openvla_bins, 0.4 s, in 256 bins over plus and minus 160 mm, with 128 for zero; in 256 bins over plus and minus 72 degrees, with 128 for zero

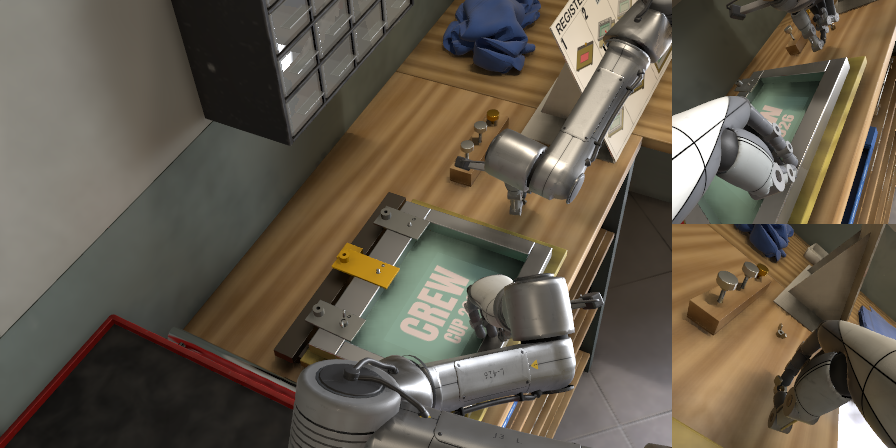R 329 -39 1479, 11 67 73, 47 -68 56, 1, tips 18 38 122, 19 62 123, 7 48 70, -11 46 62. L 248 162 1253, 11 67 73, 36 66 -66, 0, tips 18 -46 132, 24 -56 134, 6 -58 134, -11 -61 131. Base. Camera 1926, -11 -68 -73

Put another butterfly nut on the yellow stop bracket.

84 130 92 126 117 117 0 128 128 128 128 128 128 128 128 128 128 128 128 128 128 128 128 128 128 0 130 119 125 127 133 126 128 131 127 128 128 128 128 128 128
